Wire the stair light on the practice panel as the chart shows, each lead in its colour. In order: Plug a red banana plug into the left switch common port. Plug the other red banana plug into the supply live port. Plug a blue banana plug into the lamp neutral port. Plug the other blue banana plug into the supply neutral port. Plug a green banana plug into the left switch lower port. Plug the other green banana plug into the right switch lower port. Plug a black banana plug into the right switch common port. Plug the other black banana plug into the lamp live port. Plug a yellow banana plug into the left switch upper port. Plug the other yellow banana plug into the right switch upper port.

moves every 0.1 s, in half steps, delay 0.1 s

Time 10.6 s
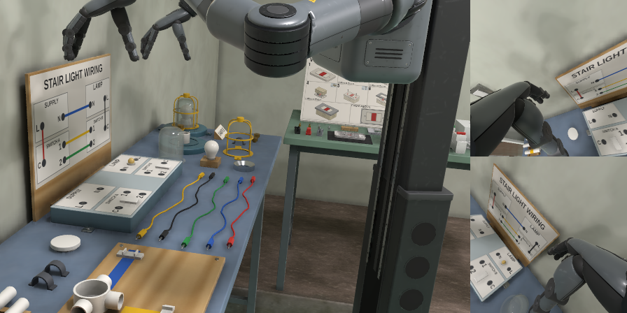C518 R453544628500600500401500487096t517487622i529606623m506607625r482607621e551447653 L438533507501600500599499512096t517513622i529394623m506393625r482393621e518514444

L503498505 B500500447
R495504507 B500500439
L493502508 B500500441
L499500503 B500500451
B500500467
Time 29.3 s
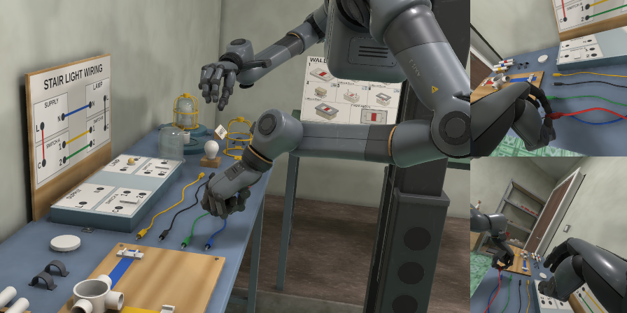C518 R492564570490582444453446430028t517525623i525568624m506569624r487541567e567520673 L502611504506595529591483537000t517466607i525444609m506455564r486457557e595545450

L471478522533516489500m500500501
L471476522531514490500t501495498
L471476522531514490500i499505497m500501500
R500500496 L471478522533516489500t502494497i500506496m500500499e440478460
R498500488 L471480522533516489500t502493497i500507496r500500499
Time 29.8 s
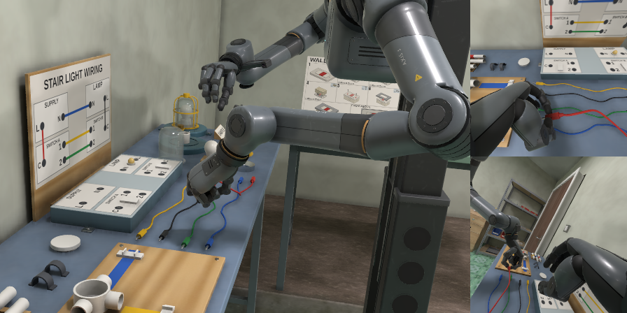C518 R492564570490582444453446430028t517525623i525568624m506569624r487541567e567520673 L494605511521581554593466516000t517466608i525444609m506455565r486457557e582542440

R494504463 L471480522533516489500t502492496
R489506438 L470478521533514489500
R486508414 L470478521533514489500
R485510404 L470480521533516489500i499508495
R486510401 L471480522531516490500
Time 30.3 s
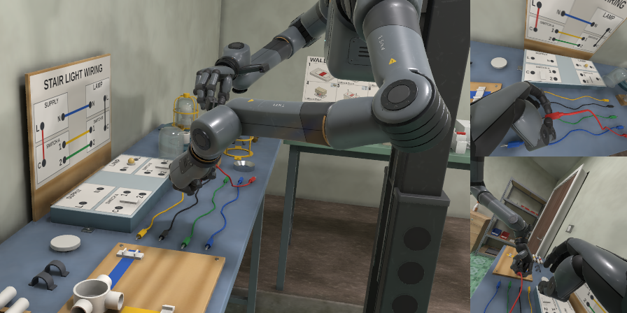C518 R489566555490582444453446430028t517525623i525568624m506569624r487541567e556524670 L487598518537559572589456490000t517466608i525444609m506455564r486457556e566537433

R487508407 L473482521529514491500
R489506429500498500500 L482486517523510492500t501493497i499507496
R494504455 L490490512515506494500
R498500479 L497494506508504498500
R502498495
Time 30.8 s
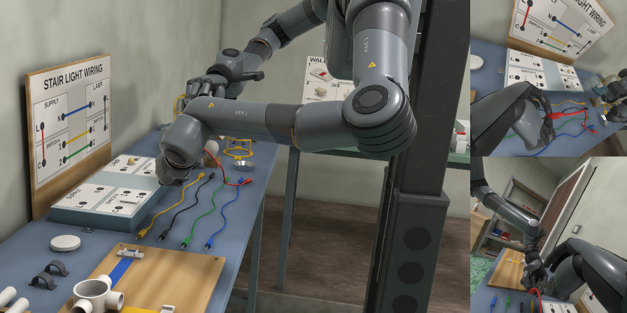C518 R486568535491582444454446429028t517525623i525568624m506569624r487541567e534525660 L481594522548541578584454472000t517466608i525444609m506455564r486457556e556540435

hold
L501500502
hold
hold
R500510496498502501500
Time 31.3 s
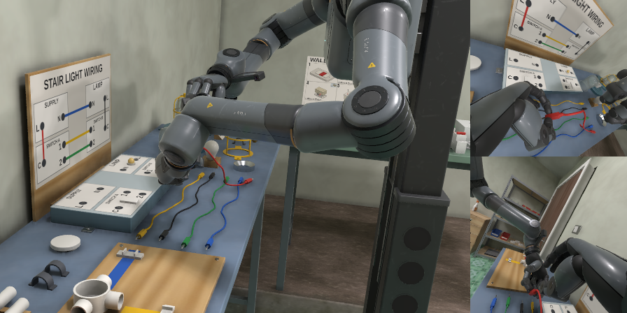C518 R486568535491582443454446429028t517525623i525568624m506569624r487541567e533525659 L481594523548541578584454472000t517466608i525444609m506455564r486457556e556540436

R500524491
R499540485498502505500
R497552477498502508500
R495554478
R491548480499502503500
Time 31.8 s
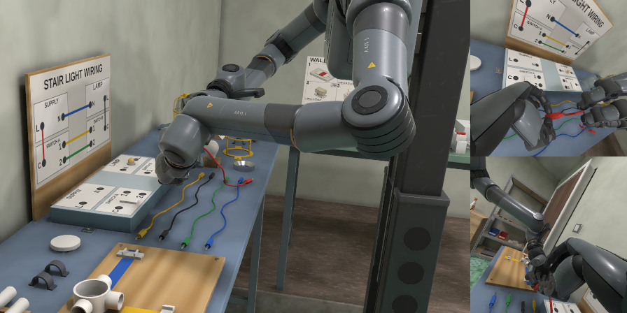C518 R485578531487581442455443431028t517525623i525568624m506569624r487541567e537536655 L481594523548541578584454472000t517466608i525444609m506455564r486457556e556540436

R487538484499502503500
R486530487
R488520490
R490512494
R496506497
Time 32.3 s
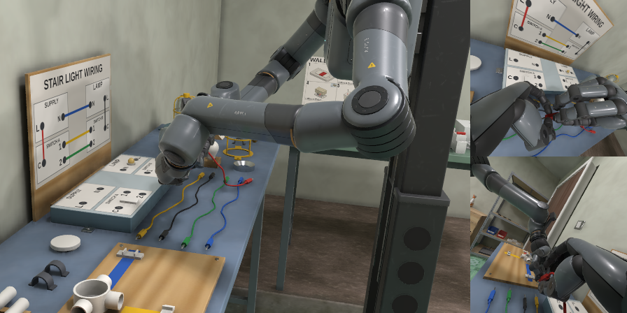C518 R482586527486580442455443432028t517525623i525568624m506569624r487541567e541547647 L481594523548541578584454472000t517466608i525444609m506455564r486457556e555540436

R500502500
hold
hold
R500504500t500505500i500496500m500496500
R499508498
R499506498t500505500i500495500m500496500
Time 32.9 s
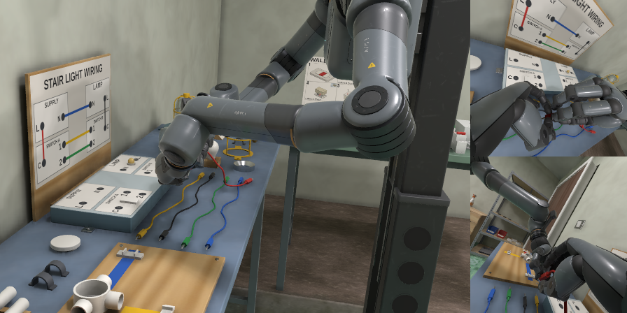C518 R482587527486580442455443432023t517527623i525566625m506567624r487541567e541548646 L481594523548541578584454472000t517466608i525444609m506455564r486457556e556540436

Rt500504500i500495500m500496500
Rt500504500i500495500m500496500
Rt500504500i500495500m500496500
Rt500504500i500495500m500496500
Rt499504500i499494500m500496500 Lt502494497m500500499
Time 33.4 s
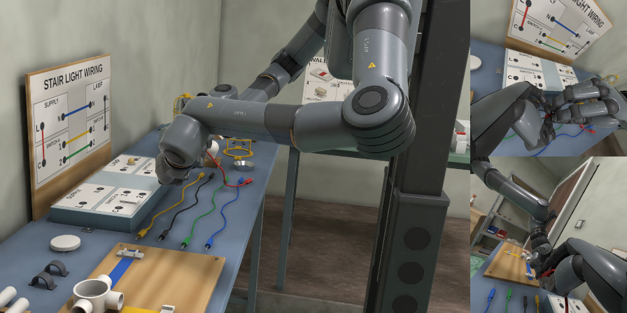C518 R482588527486580442455443432010t517534623i525560625m506561624r487541567e542548646 L481594523548541578584454472000t517466608i525444609m506455564r486457556e556540436

Rt499504500i500499499m500495500 Lt502496498i500504497
Rt500504500i500500499m500495500 Lt501497499m500500501r500500501
Rt500499500m500495500
Rm500494500 Li500504498m500501502r500500502
Rm500494499
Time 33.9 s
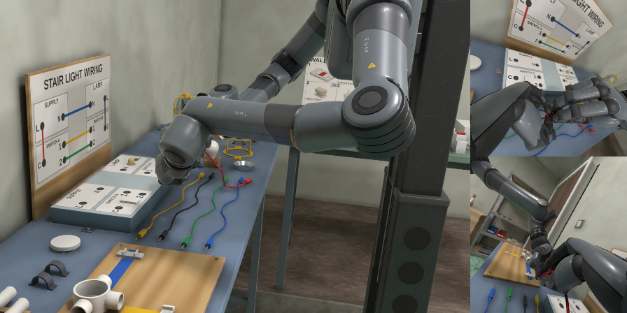C518 R482588527486580442455443432006t517535624i525559625m506555625r487541567e542548646 L481594523548541578584454472000t517466608i525444609m506455564r486457557e556540436

Rm500493499
Rt501507498i500498499m500497498 Lt501498499i500503499
Rt501514496i500495498m500494496r500500497 Lt500499500i500501500
Rt502520493i499492497m500492494 Lt500501500i500499500r500500499
Rt501516495i499494498m500493496r500500497 Lt500502500i500498500
